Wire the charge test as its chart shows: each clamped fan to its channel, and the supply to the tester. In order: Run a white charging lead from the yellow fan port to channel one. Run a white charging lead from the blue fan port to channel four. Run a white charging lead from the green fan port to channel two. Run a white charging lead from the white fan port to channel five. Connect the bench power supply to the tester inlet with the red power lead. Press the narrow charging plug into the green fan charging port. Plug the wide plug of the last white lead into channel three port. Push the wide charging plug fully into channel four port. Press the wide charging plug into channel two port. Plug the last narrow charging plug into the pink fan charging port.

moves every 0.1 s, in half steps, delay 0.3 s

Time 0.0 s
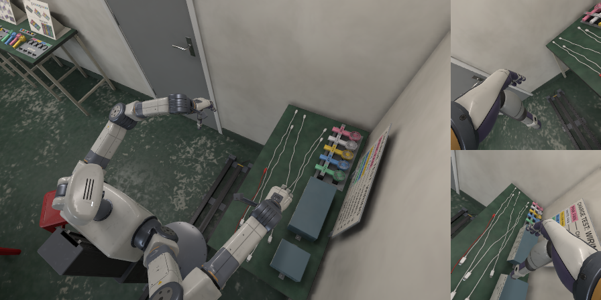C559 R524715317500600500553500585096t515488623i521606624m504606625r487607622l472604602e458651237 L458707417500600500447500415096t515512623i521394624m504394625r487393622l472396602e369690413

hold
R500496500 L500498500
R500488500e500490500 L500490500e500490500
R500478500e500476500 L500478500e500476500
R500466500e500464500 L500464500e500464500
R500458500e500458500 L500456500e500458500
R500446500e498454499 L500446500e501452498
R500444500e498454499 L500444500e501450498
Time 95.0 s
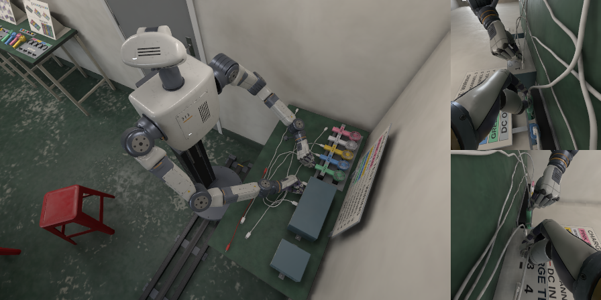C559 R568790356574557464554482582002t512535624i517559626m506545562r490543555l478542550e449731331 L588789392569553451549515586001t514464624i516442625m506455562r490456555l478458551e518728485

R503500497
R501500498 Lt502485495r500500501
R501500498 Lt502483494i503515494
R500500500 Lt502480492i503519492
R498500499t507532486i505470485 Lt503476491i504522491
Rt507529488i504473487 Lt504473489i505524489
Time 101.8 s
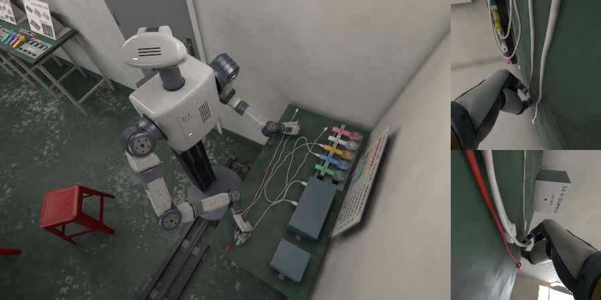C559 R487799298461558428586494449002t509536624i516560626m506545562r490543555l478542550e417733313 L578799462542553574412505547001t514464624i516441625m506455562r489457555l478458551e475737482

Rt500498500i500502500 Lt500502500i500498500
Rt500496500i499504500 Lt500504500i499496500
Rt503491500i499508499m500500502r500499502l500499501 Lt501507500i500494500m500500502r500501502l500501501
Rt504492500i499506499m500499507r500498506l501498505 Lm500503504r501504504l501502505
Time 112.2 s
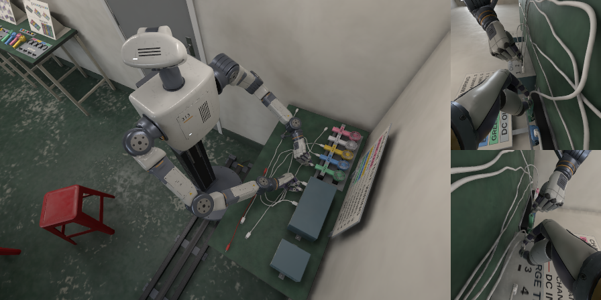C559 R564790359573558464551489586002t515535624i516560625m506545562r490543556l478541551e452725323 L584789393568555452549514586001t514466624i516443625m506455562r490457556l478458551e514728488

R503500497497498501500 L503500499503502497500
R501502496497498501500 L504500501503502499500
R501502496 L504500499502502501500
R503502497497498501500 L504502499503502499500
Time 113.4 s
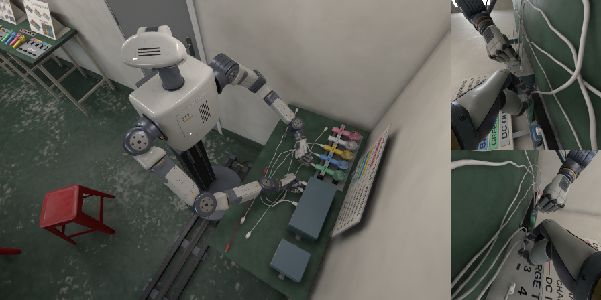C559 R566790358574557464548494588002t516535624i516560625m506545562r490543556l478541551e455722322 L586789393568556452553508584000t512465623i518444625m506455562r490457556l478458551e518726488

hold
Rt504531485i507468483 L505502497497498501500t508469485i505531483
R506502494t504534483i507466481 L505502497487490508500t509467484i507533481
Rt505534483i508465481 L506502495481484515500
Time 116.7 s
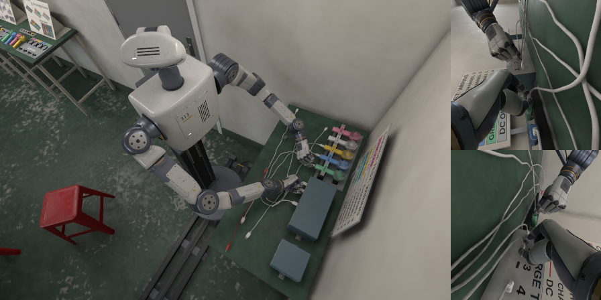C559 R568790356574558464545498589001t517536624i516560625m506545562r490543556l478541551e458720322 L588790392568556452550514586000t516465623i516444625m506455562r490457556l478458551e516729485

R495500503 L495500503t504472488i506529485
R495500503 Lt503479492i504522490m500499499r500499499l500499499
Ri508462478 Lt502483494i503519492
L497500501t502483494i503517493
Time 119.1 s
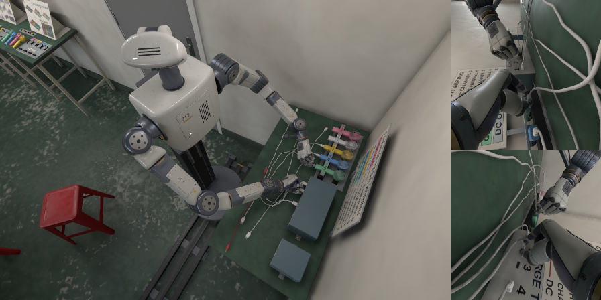C559 R567790356574558464545498589002t515536624i516560625m506545562r490543556l478541551e458719321 L588789391564562454548514586001t515465623i517444625m507454563r489456556l477458550e520725487

L500500500
L497500501
R500500500 L495500503t505467484i507533481
L495500503t504474488i506527486r500500499
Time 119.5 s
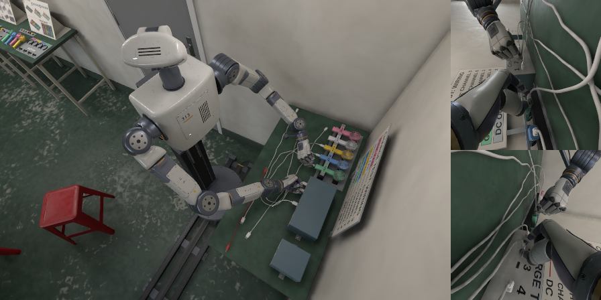C559 R567790356574558465545498589002t515536624i516560625m506545562r490543556l478541551e458719321 L587789392564562454548514586001t515465623i516444625m507454563r489456556l477458550e520725487

Lt503480493i504521491m500500499
Lt503482494i504519492
Lt502485495i503516494
L500500500
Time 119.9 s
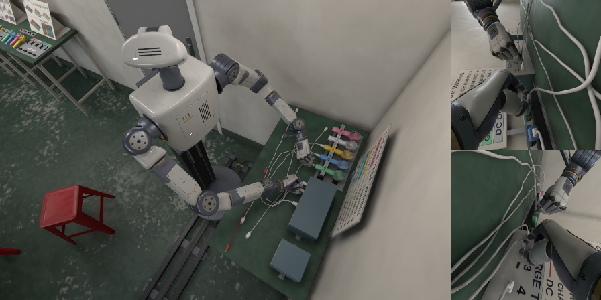C559 R567790356574558464545498589001t515536624i516560625m506545562r490543556l478541551e458719321 L587789392564561454548514586001t514465623i516444625m507454562r489456555l477458550e519725487

Lt505486495m500500501
Lt507486495
hold
hold
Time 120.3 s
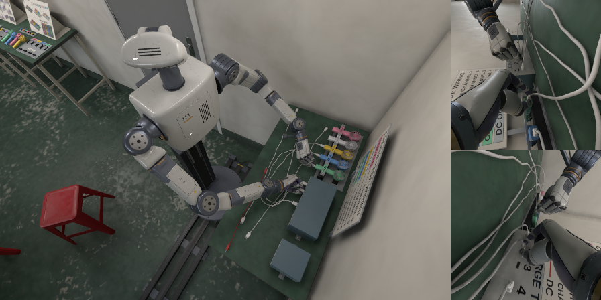C559 R567790356574558465545498589002t515536624i516560625m506545562r490543556l478541551e458719321 L587789392564561454548514586001t512465623i518443626m507454562r490456555l477458550e519725487

hold
hold
L500500500495500503500
L501500503487500507500t502483494
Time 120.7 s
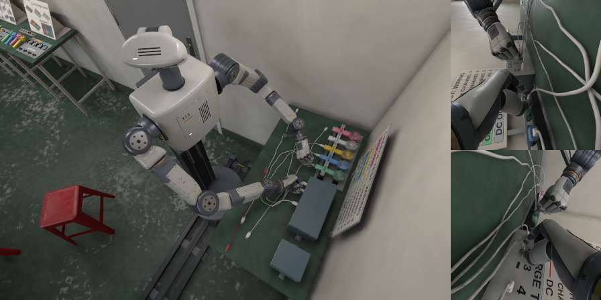C559 R567790356574558464545498589002t515536624i516560625m506545562r490543556l478541551e458719321 L587789392564561454548514586002t516466624i517444625m507454563r490456555l477458550e519725487

L501500503485500508500
L504500501487500507500
L505500497492500504500
L506500495
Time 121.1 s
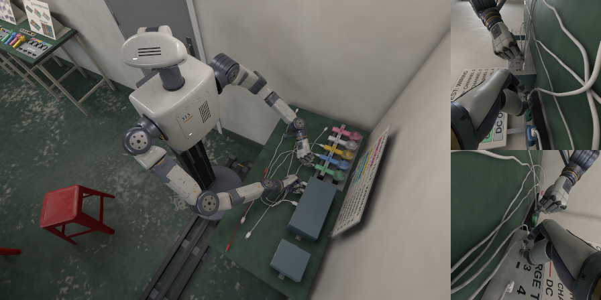C559 R567790356574558465545498589002t515536624i516560625m506545562r490543556l478541551e458719321 L587789392562560450548522585001t515466624i517444625m507454563r490456555l477458550e517728486

L506500495t503481494i503519492
L508500496t503478492i503522490l501500501
L508500496t503474489i502526487
L506500494t505471487i500529484
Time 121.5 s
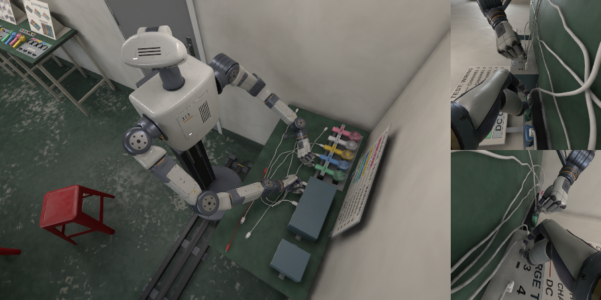C559 R567790356574558464545498589002t515536624i516560625m506545562r490543556l478541551e458719321 L587789392561560448547525584001t516466624i517444625m507454563r490456555l477458550e516729484

Lt506468484i504532481
Rt502533483i508462477 Lt507464482i507535479
Li507534479
Lt505465482
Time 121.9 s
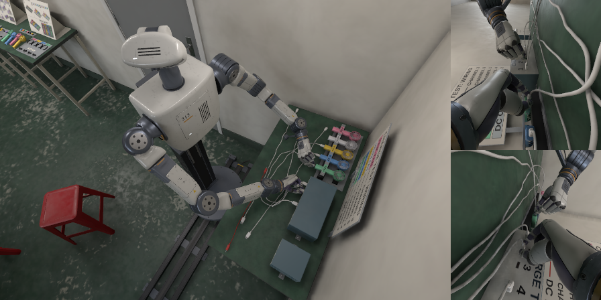C559 R567790356574558464545498589002t515536624i516560625m506545562r490543556l478541551e458719321 L587789392561560448548525584001t515465624i517444625m507454563r490456555l478458551e517729484

hold
hold
L509498499502508501500t504464481i507535479
L510498501503514503500
L513498500503514503500
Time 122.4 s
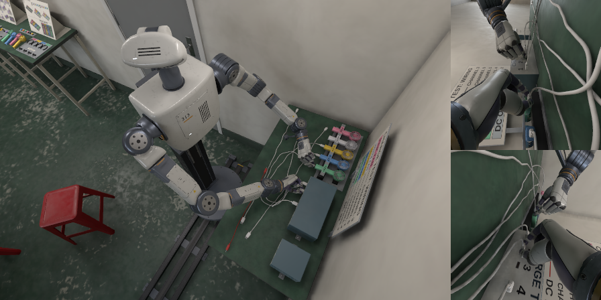C559 R567790356574558464545498589002t515536624i516560625m506545562r490543556l478541551e458719322 L587789391561560448548525584001t517465624i516444625m507454563r490456555l478458551e517729484

L512498495501510503500
L513498493
L513498492500504500500
L515500492
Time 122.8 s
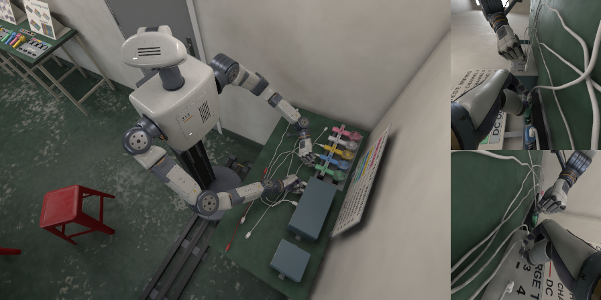C559 R567790356574558464545498589002t515535624i516559625m506545562r490543556l478541551e458719321 L588789392555562444554525581001t517465624i517444625m507454563r490456555l478458551e521727483

L515500492
L518500491
Lt502465481i508536477
hold
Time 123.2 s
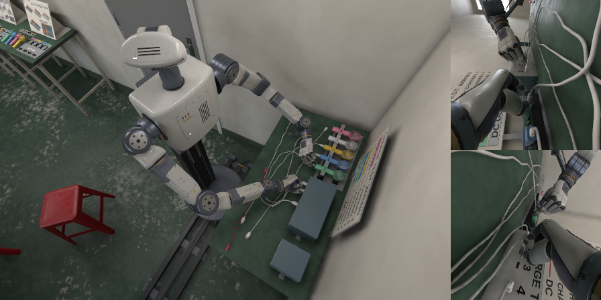C559 R567790356574558464545498589002t515536624i516560625m506545562r490543556l478541551e458719322 L588789392553562443556525579000t518464624i517444625m507454563r490456555l478458551e523727482

L508500494
hold
hold
L510502495496498492500t501463481i508536477
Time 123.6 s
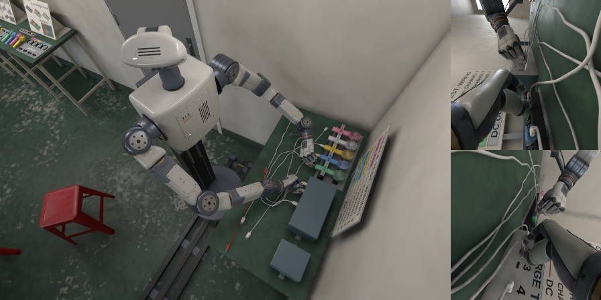C559 R567790356574558465545498589002t515536624i516560625m506545562r490543556l478541551e458719321 L589789391553562443556525579001t517465623i516444625m507454563r490456555l478458551e523727482

L510504495492500485500i508537477
L510504495490506484500
L512504495490510484500
L514504494490504484500
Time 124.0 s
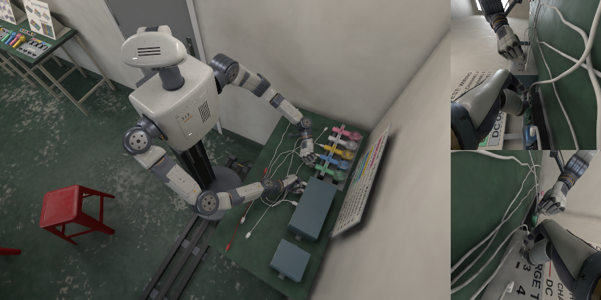C559 R567790356574558464545498589002t515535624i516559625m506545562r490543556l478541551e458719322 L589789391555560442556525579001t517465623i516444625m507454563r490456555l478458551e523727481

L513504492492494487500
L512502489495484494500
L512498487501480503500t500465481i508538476
L514496488507488511500
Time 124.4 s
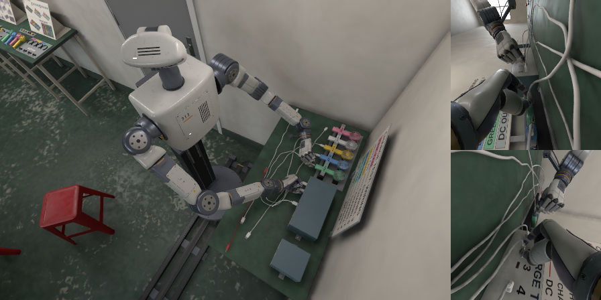C559 R567790356574558464545498589002t515535624i516559625m506545562r490543556l478541551e458719322 L589790391558550436562524575000t517464623i516443625m507454563r490456555l478458551e520731479

L516494490508500513500
L519494493505512510500
L518496495501518503500
L517498493497508495500t504464480
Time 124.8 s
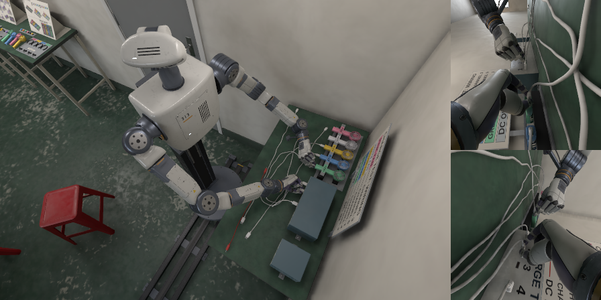C559 R567790356574558464545498589002t515535624i516559625m506545562r490543556l478541551e458720322 L589790391562554443554524581000t517464623i516444625m507454563r490456555l478458551e516731480

L514500490495496490500
hold
L514500490497496495500
hold
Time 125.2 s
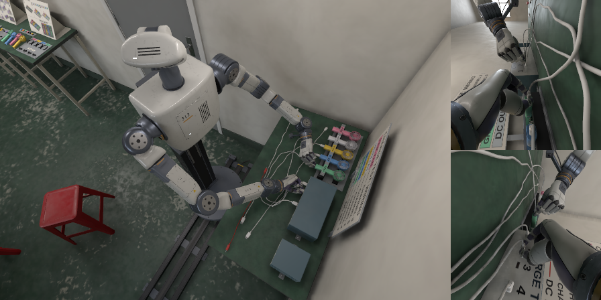C559 R567790356574558464545498589002t515535624i516559625m506545562r490543556l478541551e458719322 L589790391557555439559524577000t518463623i516443625m507454563r490456555l478458551e521729480

Lt502465481
hold
L511500491t501468484i507536479
L508500494t501470485i507535480
L506500495t500471486i506533481
L501500498i506532482
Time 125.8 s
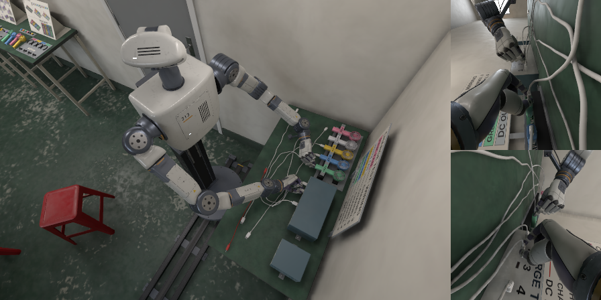C559 R567790356574558464545498589002t515535624i516559625m506545562r490543556l478541551e458720322 L589790391559553439558524578000t518463623i516443625m507454563r490456555l478458551e519730480

Rt503533484 L497500501t500472487i506532483
L495500503t501472487i506531483
L492500506t501475489i505528486
L487500508t501482493i504520491m500500499
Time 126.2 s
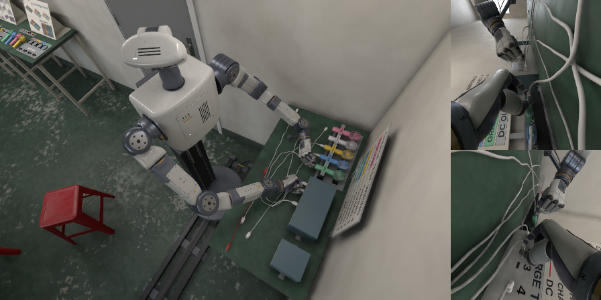C559 R567790356574558465545498589002t515535624i516559625m506545562r490543556l478541551e458719321 L589790391560552439558524578000t517464623i516443625m507454563r490456555l478458551e518730480

L485500508506500500500t500487496i503516494l500499500
L484502505517496499500t500488496i503514494
L486502504520496498500i502514495
L488500505m500501500l501500500
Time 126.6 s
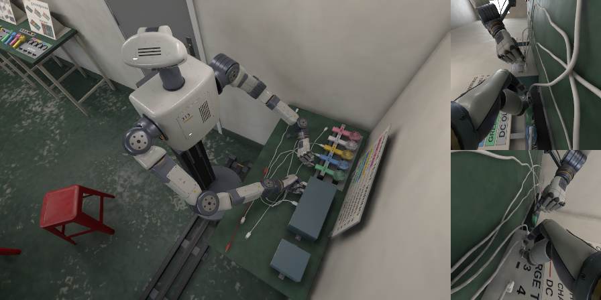C559 R567790356574558465545498589002t515535624i516559625m506545562r490543556l478541551e458719321 L587790392560553440558524578001t516465623i516443625m507454562r490456555l478458551e517730481

hold
hold
L500500500
hold
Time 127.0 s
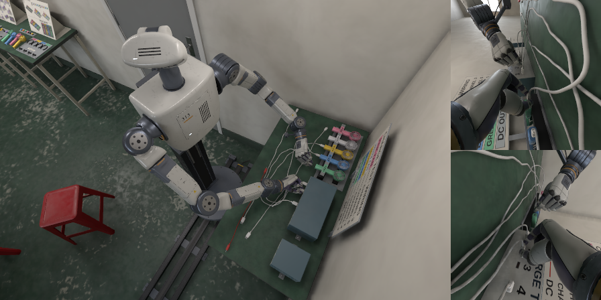C559 R567790356574558465545498589002t515535624i516559625m506545562r490543556l478541551e458719321 L585790394562558446557515581001t515466624i516443625m507455562r490456555l478458551e518727487

hold
Lt502487496m500500501
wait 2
L500504500501500503500
L501508498505500504500
L503514497508500507500
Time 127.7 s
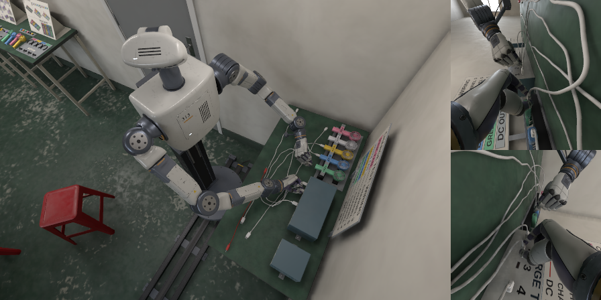C559 R567790356574558465545498589002t515535624i516559625m506545562r490543556l478541551e458719321 L585790394561557446557516581001t515466624i516443625m507455563r490456555l478458550e517727487

L503520497512500510500
L506524495513500512500
L508524496515498513500
L506520495513498512500t502486495i502513495
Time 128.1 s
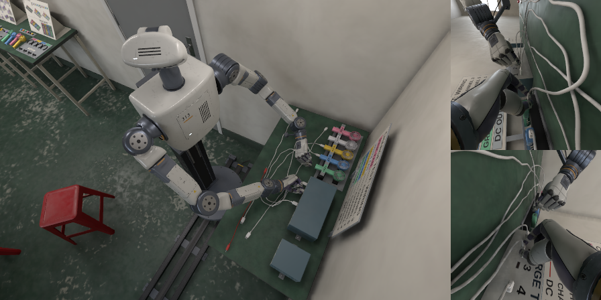C559 R567790356574558464545498589002t515535624i516559625m506545562r490543556l478541551e458719321 L585792393560561448556515581001t515466624i516443625m507455563r490456555l478458550e520726486

L505516497512498510500
L505512497508500507500
L504508499505500504500
Lt503485495i503515494
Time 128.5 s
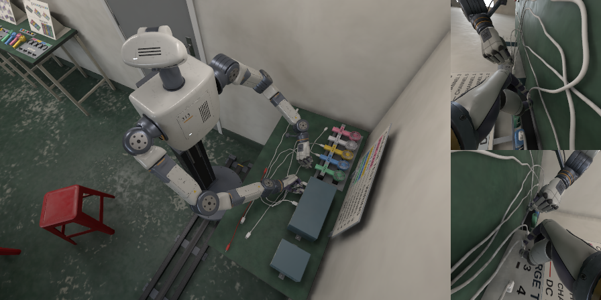C559 R567790356574558464545498589002t515535624i516559625m506545562r490543556l478541551e458719321 L586797393554571455554512583001t516466624i516443625m507455563r490456555l478458550e527723484

Lt503483494i503518493
Lt504480493i504521491
Lt505477491i505524489
Rt504533484 Lt505474489i505526487
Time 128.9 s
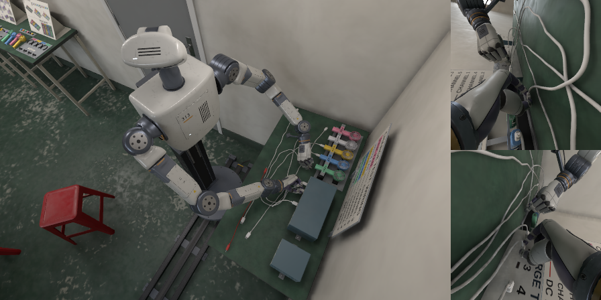C559 R567790356574558464545498589002t515535624i516559625m506545562r490543556l478541551e458719321 L586799393553574457554510584001t515465623i516443626m507455563r490456555l478458550e529722483

Lt505472487i506529485
hold
Lt503485495i503515494
L500500500t500501500i499500500
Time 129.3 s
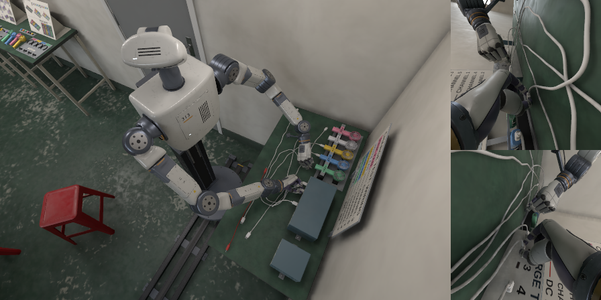C559 R567790356574558464545498589002t515535624i516559625m506545562r490543556l478541551e458719321 L586798393553574457554510584001t515465623i516443625m507455563r490456555l478458550e529722483

Lt500503500i499498500
Lt500505500i499497500
Li499497499
hold
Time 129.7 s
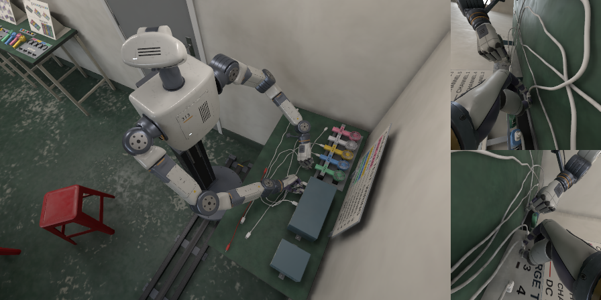C559 R567790356574558465545498589002t515535624i516559625m506545562r490543556l478541551e458719321 L586798393553574457554510584002t515466624i516441626m507455563r490456555l478458550e529722483

L495500503501498496500t501502500i500499500
L487500507506496494500
L480500510507496492500t501502500
L480498510
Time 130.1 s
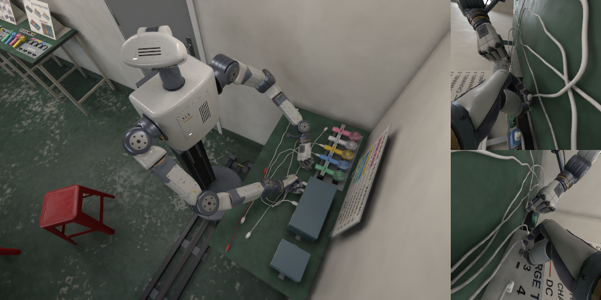C559 R567790356574558465545498589002t515535624i516559625m506545562r490543556l478541551e458719321 L586798393553573457554510584007t515469623i515438625m507455563r490456555l478458550e529722484

L484498510t500500501
Lt500499501i500498500m500500502r500501502l500501501
Lm500502504r500501504l500501503
Lm500503504l500501503
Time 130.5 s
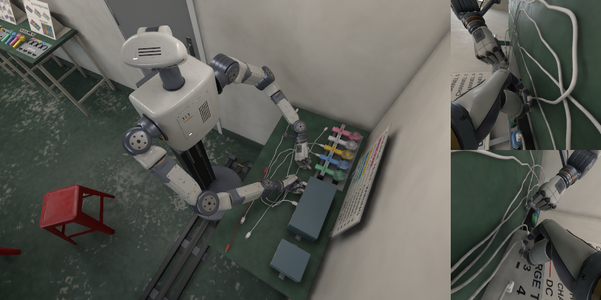C559 R567790356574558465545498589002t515535624i516559625m506545562r490543556l478541551e458719321 L583798395557573461552505585009t516471623i515438626m507455563r490456555l478458550e528720487

Lm500502504r500500503l500500503
Lm500500502
Lr500500502
Lm500499501r500501501
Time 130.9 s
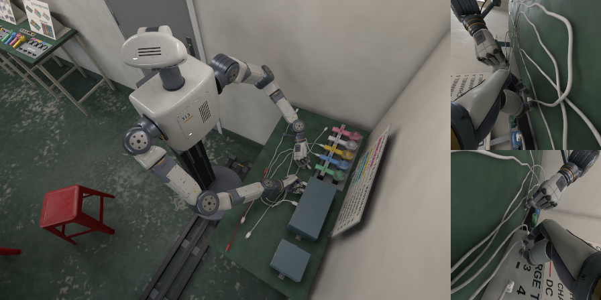C559 R567790356574558465545498589002t515535624i516559625m506545562r490543556l478541551e458719321 L582798395557572461552505585008t516470624i515436626m507458567r490457559l478459553e527720488

Ll501501501
L500500500500502500500m500499501r500501501
L499500502500506500500m500499501
L501502504497512497500
L501502504494520492500
L500504506494526492500t499500500m499500502r500500502l501501502
